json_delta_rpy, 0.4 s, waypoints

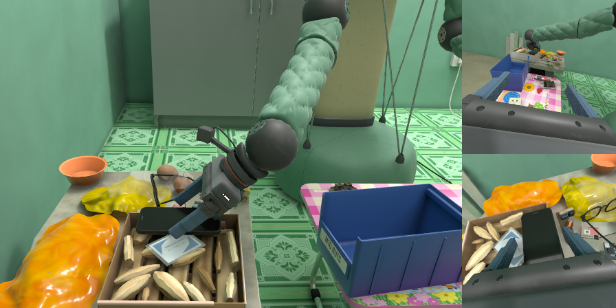R 792 -600 87, -2 -74 -67, -100 3 0, 92. L 616 74 228, 19 -96 -18, -98 -17 -13, 110. Camera 1405 -564 503, -90 8 -43, 6 100 4

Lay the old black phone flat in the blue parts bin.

{"right": {"position": {"x": -0.5, "y": -2.3, "z": -5.1}, "rotation": {"roll": 0.1, "pitch": -0.1, "yaw": 0.0}}, "left": {"rotation": {"roll": 0.0, "pitch": -0.1, "yaw": 0.0}}}
